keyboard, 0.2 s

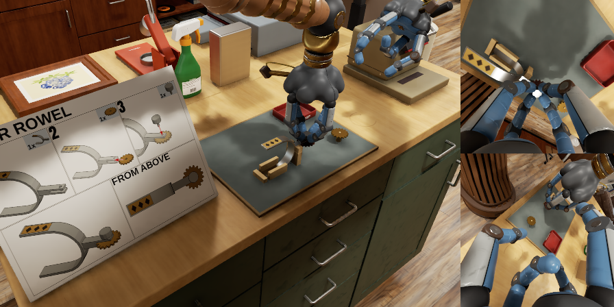R 369 493 989, -55 70 -46, -64 0 77, 65, tips 0 -42 179, 109 0 179, 0 43 179, 26 0 113. L 185 591 831, 0 100 0, -52 0 85, 15, tips 0 17 179, 17 0 179, 1 -18 178, -18 0 178. Camera 1572, 0 62 78, 100 0 0

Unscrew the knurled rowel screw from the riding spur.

R> x1 L> q21 x15
